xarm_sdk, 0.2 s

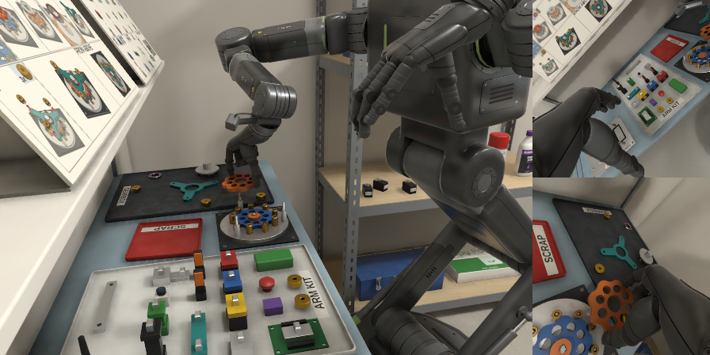R 370 -205 822, 0 0 -100, 35 -94 0, 54, tips 15 0 125, 15 94 126, 6 45 63, -10 42 56, -22 41 51. L 302 262 1052, -1 0 -100, -91 41 1, 96, tips 15 12 123, 21 -106 124, 4 -106 125, -13 -107 122, -28 -104 102. Base. Camera 648 648 1185, -34 -86 -38, -92 38 -4
right.set_servo_cartesian([370.2, -204.8, 822.4, 180.0, 0.3, 20.3])
right.set_gripper_position(480)
right.move_thumb(14.8, 0.2, 124.7)
right.move_index(15.0, 93.6, 125.7)
right.move_middle(6.4, 45.2, 62.5)
right.move_ring(-10.1, 42.3, 56.0)
right.move_little(-21.8, 41.4, 50.8)
left.set_servo_cartesian([302.4, 262.2, 1052.4, 179.6, 0.0, -114.1])
left.set_gripper_position(850)
left.move_thumb(15.0, 12.0, 123.1)
left.move_index(21.1, -105.7, 124.2)
left.move_middle(4.0, -106.2, 125.3)
left.move_ring(-12.5, -106.9, 121.5)
left.move_little(-28.1, -104.4, 102.2)
base.move(0.0, 0.0, 0.0)

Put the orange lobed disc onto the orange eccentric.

right.set_servo_cartesian([373.8, -150.8, 821.8, 179.9, 0.3, 19.3])
right.set_gripper_position(344)
right.move_thumb(15.0, 10.2, 125.4)
right.move_index(14.9, 82.9, 126.5)
right.move_middle(6.4, 44.4, 63.1)
right.move_ring(-10.6, 41.8, 56.6)
right.move_little(-21.4, 41.4, 50.7)
left.set_servo_cartesian([302.7, 262.7, 1052.3, 179.6, 0.0, -114.1])
